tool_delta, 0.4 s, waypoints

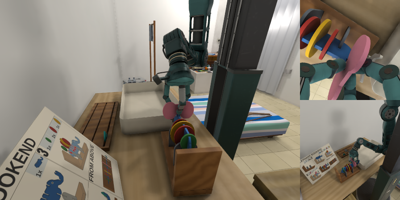R 95 239 433, 2 100 -9, -7 9 99, 7, tips 0 -16 151, 8 5 149, -8 5 148. Base. Camera 404, -1 42 91, 100 2 0

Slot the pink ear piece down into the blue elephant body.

R500499487501501500499t500500500i500500500m500501500 B500500500
